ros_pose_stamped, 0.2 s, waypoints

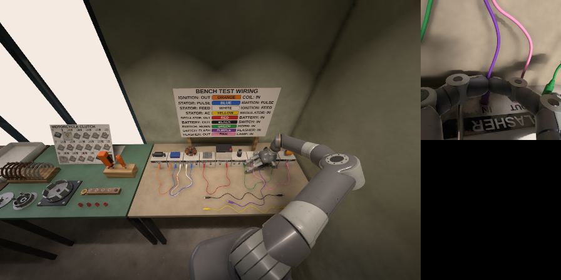R 573 -349 39, 8 23 -97, 9 97 24, 0, tips 0 -15 160, 30 97 175, 0 6 162, -30 95 176. Base. Camera 20 138 907, 71 -17 -68, -23 -97 0
pose: {position: {x: 0.5733, y: -0.3494, z: 0.0388}, orientation: {x: 0.052, y: 0.991, z: 0.120, w: 0.036}}
gripper: {position: 0.0000}
thumb: {thumb_x: 0.0000, thumb_y: -0.0146, thumb_z: 0.1599}
index: {index_x: 0.0303, index_y: 0.0974, index_z: 0.1753}
middle: {middle_x: 0.0000, middle_y: 0.0058, middle_z: 0.1617}
ring: {ring_x: -0.0303, ring_y: 0.0953, ring_z: 0.1759}
base: {forward: 0.0000, left: 0.0000, turn_left: 0.000}

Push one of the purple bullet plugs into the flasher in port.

pose: {position: {x: 0.5830, y: -0.3514, z: 0.0434}, orientation: {x: 0.049, y: 0.991, z: 0.117, w: 0.046}}
thumb: {thumb_x: 0.0000, thumb_y: 0.0036, thumb_z: 0.1467}
index: {index_x: 0.0303, index_y: 0.0950, index_z: 0.1760}
middle: {middle_x: 0.0000, middle_y: -0.0223, middle_z: 0.1407}
ring: {ring_x: -0.0303, ring_y: 0.0943, ring_z: 0.1759}
base: {forward: -0.0001, left: 0.0000, turn_left: 0.000}
